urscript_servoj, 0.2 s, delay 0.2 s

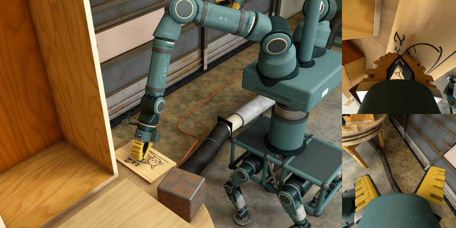R joints -2 22 -11 131 85 41 15, 489 -87 285, 38 78 -50, 92 -32 21, 87. L joints 39 50 -39 100 43 -6 94, 243 718 32, -11 52 -85, 18 -83 -53, 0. Torso joints 103. Camera -557 1348 923, 58 -58 -58, -73 -69 -4
servoj([-0.0365, 0.3867, -0.1883, 2.2835, 1.4921, 0.7151, 0.2617]) # right
rq_move(1) # right
servoj([0.6802, 0.8710, -0.6731, 1.7374, 0.7426, -0.1028, 1.6470]) # left
rq_move(255) # left
set_torso([0.103])

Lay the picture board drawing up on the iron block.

servoj([-0.0379, 0.3864, -0.1876, 2.2832, 1.4923, 0.7135, 0.2630]) # right
servoj([0.6696, 0.8372, -0.6228, 1.8381, 0.7330, -0.1896, 1.6534]) # left
